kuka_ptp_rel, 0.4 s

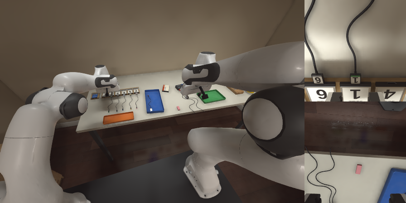R joints -18 -36 2 157 2 58 -17, 389 -449 239, 0 0 -100, 0 100 0, 80. L joints 19 54 -3 66 2 56 12, 806 135 66, 7 -1 -100, 7 100 0, 30. Camera -84 -23 720, 70 -20 -68, -28 -96 0

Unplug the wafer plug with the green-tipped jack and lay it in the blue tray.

L: PTP_REL {A1 -0.47, A2 6.44, A3 0.18, A4 -5.49, A5 0.16, A6 -0.69, A7 0.16}
